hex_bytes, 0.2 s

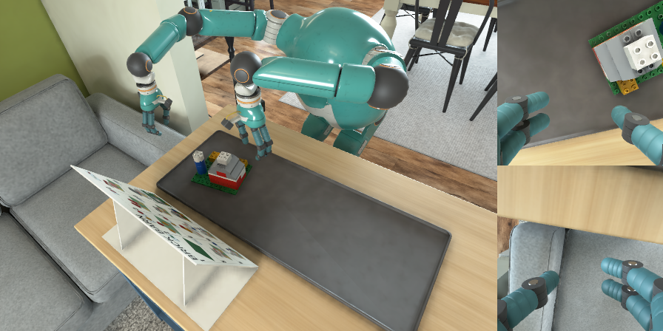R -366 694 875, 0 100 -1, -42 -1 -91, 40, tips 0 -29 146, 12 28 147, -12 28 146. L -37 603 645, 0 100 -2, -58 2 82, 59, tips 0 39 146, 12 -37 146, -12 -37 147. Base. Camera 775, -6 72 69, 100 8 0

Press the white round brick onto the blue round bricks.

800800800800800800AE98008008008008008008008008006FE67B80A7F27F880086F800800800800800800800800800800800800
